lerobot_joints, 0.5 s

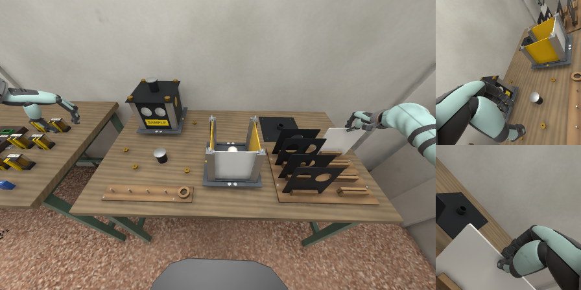R joints 54 64 -39 48 99 -48 -2, 646 -534 948, 17 -1 -99, 99 0 17, 0, tips 13 33 104, 18 42 105, 4 44 104. L joints 62 111 -53 103 144 -65 -11, 438 425 1123, 0 0 -100, -82 57 0, 34, tips 13 -16 104, 18 -63 106, 3 -62 105. Torso joints 268. Base. Head 2 42. Camera 128 3 1394, 67 2 -74, 3 -100 0
{"right_j1.pos": 54.3, "right_j2.pos": 64.4, "right_j3.pos": -39.4, "right_j4.pos": 47.6, "right_j5.pos": 98.7, "right_j6.pos": -47.7, "right_j7.pos": -2.4, "right_grip.pos": 0, "right_thumb_x.pos": 12.6, "right_thumb_y.pos": 33.2, "right_thumb_z.pos": 103.9, "right_index_x.pos": 17.7, "right_index_y.pos": 42.2, "right_index_z.pos": 105.4, "right_middle_x.pos": 4.0, "right_middle_y.pos": 43.5, "right_middle_z.pos": 104.1, "left_j1.pos": 61.5, "left_j2.pos": 111.3, "left_j3.pos": -52.8, "left_j4.pos": 103.0, "left_j5.pos": 144.0, "left_j6.pos": -65.4, "left_j7.pos": -10.5, "left_grip.pos": 42, "left_thumb_x.pos": 12.8, "left_thumb_y.pos": -15.9, "left_thumb_z.pos": 104.3, "left_index_x.pos": 17.6, "left_index_y.pos": -63.1, "left_index_z.pos": 105.9, "left_middle_x.pos": 3.3, "left_middle_y.pos": -62.2, "left_middle_z.pos": 105.0, "t1.pos": 267.6, "forward.pos": 0.0, "left.pos": 0.0, "turn_left.pos": 0.0, "pan.pos": 1.9, "tilt.pos": 41.8}

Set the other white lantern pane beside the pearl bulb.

{"right_j1.pos": 58.6, "right_j2.pos": 68.8, "right_j3.pos": -38.9, "right_j4.pos": 51.5, "right_j5.pos": 99.5, "right_j6.pos": -55.4, "right_j7.pos": 3.9, "right_grip.pos": 0, "right_thumb_x.pos": 19.7, "right_thumb_y.pos": 73.0, "right_thumb_z.pos": 75.5, "right_index_x.pos": 14.6, "right_index_y.pos": 14.0, "right_index_z.pos": 86.5, "right_middle_x.pos": 4.9, "right_middle_y.pos": 29.7, "right_middle_z.pos": 96.2, "left_j1.pos": 61.5, "left_j2.pos": 111.4, "left_j3.pos": -52.8, "left_j4.pos": 103.0, "left_j5.pos": 144.1, "left_j6.pos": -65.4, "left_j7.pos": -10.6, "left_grip.pos": 42, "left_thumb_x.pos": 13.2, "left_thumb_y.pos": -15.6, "left_thumb_z.pos": 104.4, "left_index_x.pos": 17.5, "left_index_y.pos": -63.1, "left_index_z.pos": 105.9, "left_middle_x.pos": 3.4, "left_middle_y.pos": -62.0, "left_middle_z.pos": 105.0, "t1.pos": 267.7, "forward.pos": 0.0, "left.pos": 0.1, "turn_left.pos": 0.0, "pan.pos": 2.0, "tilt.pos": 41.8}
